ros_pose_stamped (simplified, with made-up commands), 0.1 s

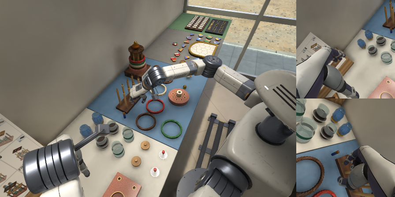R 596 87 127, 13 -11 -99, 62 79 -1, 22, tips 15 21 124, 15 72 126, 6 43 74, -10 40 66, -21 39 59. L 411 471 329, 0 0 -100, -100 0 0, 96, tips 15 12 123, 21 -106 124, 4 -106 125, -13 -107 122, -28 -104 102. Base. Camera 122 426 792, 51 -44 -74, -68 -73 -3
right_pose: {position: {x: 0.5965, y: 0.0872, z: 0.1274}, orientation: {x: 0.326, y: 0.942, z: -0.033, w: 0.079}}
right_gripper: {position: 0.0220}
right_thumb: {thumb_x: 0.0149, thumb_y: 0.0207, thumb_z: 0.1243}
right_index: {index_x: 0.0153, index_y: 0.0721, index_z: 0.1256}
right_middle: {middle_x: 0.0064, middle_y: 0.0433, middle_z: 0.0741}
right_ring: {ring_x: -0.0100, ring_y: 0.0400, ring_z: 0.0661}
right_little: {little_x: -0.0209, little_y: 0.0391, little_z: 0.0595}
left_pose: {position: {x: 0.4110, y: 0.4707, z: 0.3292}, orientation: {x: -0.707, y: 0.707, z: 0.001, w: 0.000}}
left_gripper: {position: 0.0960}
left_thumb: {thumb_x: 0.0150, thumb_y: 0.0120, thumb_z: 0.1231}
left_index: {index_x: 0.0211, index_y: -0.1056, index_z: 0.1242}
left_middle: {middle_x: 0.0040, middle_y: -0.1062, middle_z: 0.1253}
left_ring: {ring_x: -0.0126, ring_y: -0.1069, ring_z: 0.1215}
left_little: {little_x: -0.0282, little_y: -0.1044, little_z: 0.1022}
base: {forward: 0.0000, left: 0.0000, turn_left: 0.000}

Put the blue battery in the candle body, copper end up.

right_pose: {position: {x: 0.6259, y: 0.1341, z: 0.1146}, orientation: {x: 0.305, y: 0.946, z: -0.034, w: 0.101}}
right_gripper: {position: 0.0228}
right_thumb: {thumb_x: 0.0150, thumb_y: 0.0205, thumb_z: 0.1239}
right_index: {index_x: 0.0153, index_y: 0.0722, index_z: 0.1258}
right_middle: {middle_x: 0.0064, middle_y: 0.0434, middle_z: 0.0746}
right_ring: {ring_x: -0.0100, ring_y: 0.0400, ring_z: 0.0665}
right_little: {little_x: -0.0214, little_y: 0.0384, little_z: 0.0595}
left_pose: {position: {x: 0.4111, y: 0.4707, z: 0.3294}, orientation: {x: -0.707, y: 0.707, z: 0.000, w: 0.000}}
base: {forward: 0.0000, left: 0.0001, turn_left: 0.000}
